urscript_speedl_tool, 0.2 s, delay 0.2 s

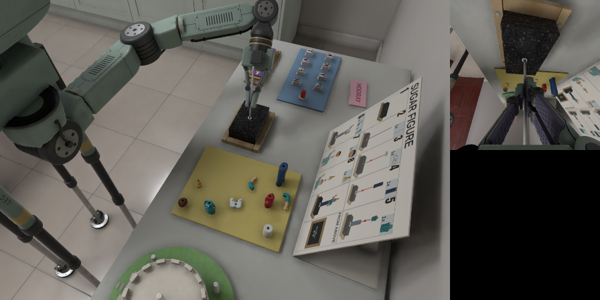R 63 640 668, -17 70 -69, 97 0 -24, 3. Base. Camera 758, -1 79 61, 100 2 0

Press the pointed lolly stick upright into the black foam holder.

speedl(in_tool([0.037, 0.001, 0.033, 0.00, 0.00, 0.00]), a=5)
rq_move(255)
set_base([0.000, 0.000, 0.00])
